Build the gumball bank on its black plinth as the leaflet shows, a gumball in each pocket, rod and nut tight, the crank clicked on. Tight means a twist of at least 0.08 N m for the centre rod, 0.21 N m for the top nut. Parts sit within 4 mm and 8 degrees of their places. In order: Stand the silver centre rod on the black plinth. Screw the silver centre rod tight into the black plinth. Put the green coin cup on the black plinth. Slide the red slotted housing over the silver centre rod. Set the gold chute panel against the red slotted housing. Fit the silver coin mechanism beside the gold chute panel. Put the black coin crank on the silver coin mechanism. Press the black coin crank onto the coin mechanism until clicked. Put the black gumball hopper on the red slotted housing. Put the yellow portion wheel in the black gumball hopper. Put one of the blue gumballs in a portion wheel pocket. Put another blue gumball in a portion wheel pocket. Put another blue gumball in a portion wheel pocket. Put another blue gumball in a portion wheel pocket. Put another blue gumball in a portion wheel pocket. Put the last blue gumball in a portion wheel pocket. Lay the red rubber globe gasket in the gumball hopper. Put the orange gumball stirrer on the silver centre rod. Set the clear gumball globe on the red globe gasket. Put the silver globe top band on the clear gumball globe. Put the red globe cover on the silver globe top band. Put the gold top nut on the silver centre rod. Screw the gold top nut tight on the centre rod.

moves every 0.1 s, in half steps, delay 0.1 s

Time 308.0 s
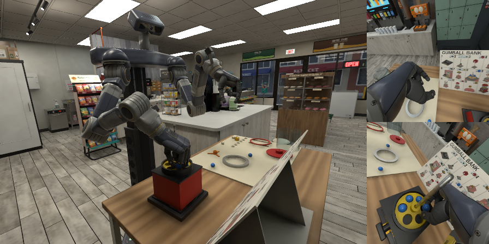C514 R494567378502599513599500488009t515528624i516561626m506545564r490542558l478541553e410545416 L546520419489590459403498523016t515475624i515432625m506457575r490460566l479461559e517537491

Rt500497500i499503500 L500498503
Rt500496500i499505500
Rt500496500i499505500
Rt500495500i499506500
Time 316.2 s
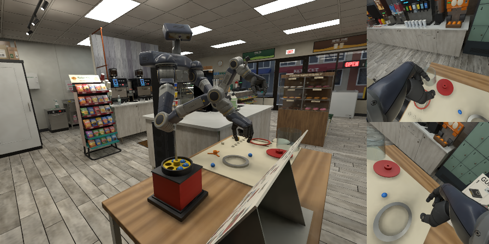C514 R568569437507599511581501441021t515522624i515572626m506544574r490540566l479540559e476552469 L609520495499590457400498499016t515475624i515432625m506457575r490460566l479461559e564537558

R538540571497558501500e533522539
R538540571497558501500e542514530
R539542569497558501500e555506520
R540542567497558501500e564498512
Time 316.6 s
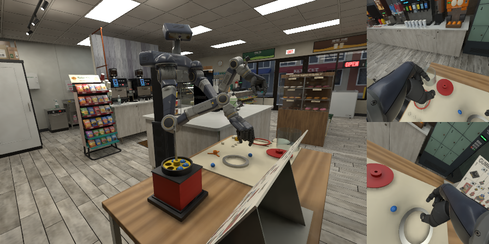C514 R576578452510599506548500412021t515522624i515572626m506544574r490540566l479540559e485556477 L609520495499590457400498499016t515475624i515432625m506457575r490460566l479461559e564537558

R538538565500556500500e571490509
R532530554500546500500
R522522540500534500500
R509512522500518500500
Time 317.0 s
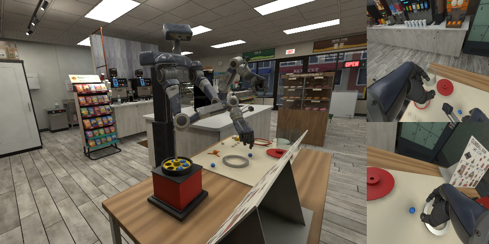C514 R584586464510599502515500401021t515522624i515572626m506544574r490540566l479540559e498554479 L610520495499590457400498499016t515475624i515432625m506457575r490460566l479461559e564537558

R501502509500506500500
hold
hold
hold
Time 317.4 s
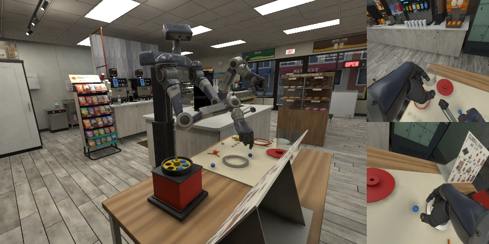C514 R584586465510599501513500401021t515522624i515572626m506544574r490540566l479540559e499553480 L609520495499590457400498499016t515475624i515432625m506457575r490460566l479461559e564537558

hold
R506516502
R514532503
R514542503
R512546502
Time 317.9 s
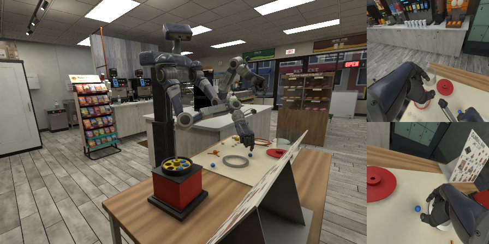C514 R586591465510599501513500401021t515522624i515572626m506544574r490540566l479540559e500553480 L609520495499590457400498499016t515475624i515432625m506457575r490460566l479461559e564537558

R508544503
R501534503
R499518504
hold
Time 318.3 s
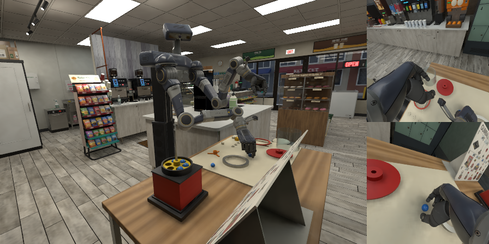C514 R588600465510599502513500401021t515522624i515572626m506544574r490540566l479540559e500554482 L610520495499590457400498499016t515475624i515432625m506457575r490460566l479461559e564537558

R499500502
hold
Rt500505500i499495500
Rt500506500i499494500
Rt500506500i500493500
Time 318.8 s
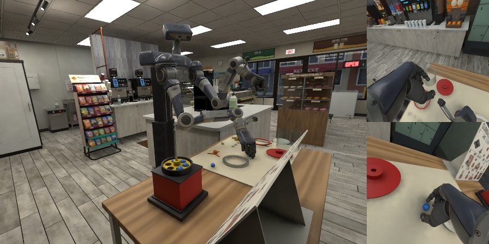C514 R588600465511599501513500401018t515524624i515571626m506544574r490540566l479540559e500554482 L609520495499590457400498499016t515475624i515432625m506457575r490460566l479461559e564537558

R497500503t500505500i501492499
Rt500504500i501491499
Rt500504500i501492499
Rt500500499i500498500
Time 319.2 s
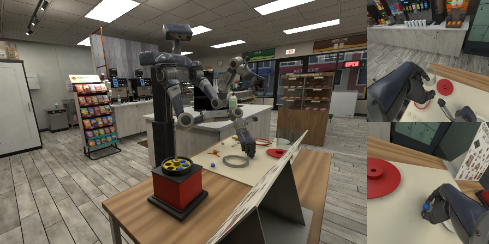C514 R588600465510599501513500401009t515530625i515564626m507544574r490540566l479540559e500554482 L609520495499590457400498499016t515475624i515432625m506457575r490460566l479461559e564537558

Rt501504498i501494498m500500499r500500499
Rt501507498i501492498m500500497r500500497l500500497
Ri501493498
Rm500500497r500500497
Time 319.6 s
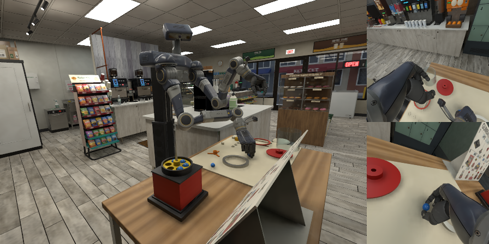C514 R588600465510599501513500401008t515530624i515563625m507544572r490540564l479540558e500554482 L609520495499590457400498499016t515475624i515432625m506457575r490460566l479461559e564537558

Rm500500497r500500497l501501498
Ri501493498m500500497r500500497l501501498
R497496501
R497478501m500500497r500501498l500500498
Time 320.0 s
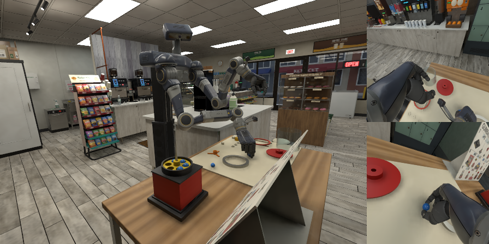C514 R588600465510599501513500401008t515530624i515563625m507544569r490540560l479540555e500554482 L609520495499590457400498499016t515475624i515432625m506457575r490460566l479461559e564537558

R492458497e502494488
R472458488500502500500m500500497r499501498l500501498e483500489
R449470477501506498500e462512499
R427480467501510498500
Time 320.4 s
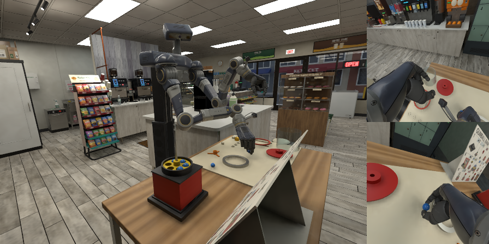C514 R584593463511599502512500401008t515530624i515563625m507544566r490541558l479541553e495555481 L610520495499590457400498499016t515475624i515432625m506457575r490460566l479461559e564537558

R412484460501510496500t500507498m500501499r500501499
R407488458501510496500
R405488455501510498500
R407486456500510500500
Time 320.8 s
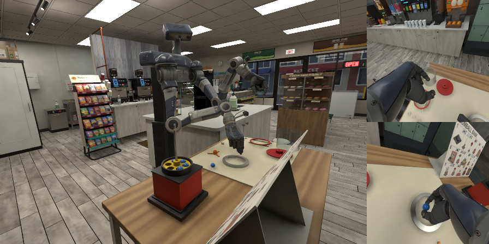C514 R565590454514599502504501400008t515531624i515563625m507545564r490542557l479542552e479561491 L609520494499590457400498499016t515475624i515432625m506457575r490460566l479461559e564537558

R407486458500510500500
R409486459501508498500
R409484459501506498500
R407478458500506500500
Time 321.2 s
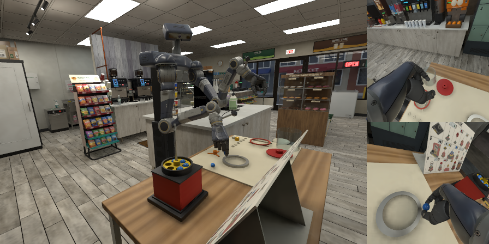C514 R544587444515599502498502400008t515531624i515563625m507545564r490542557l479542552e472564508 L609520495499590457400498499016t515475624i515432625m506457575r490460566l479461559e564537558

R409474459500506500500
R410470459
R410466459498504499500
R412462460
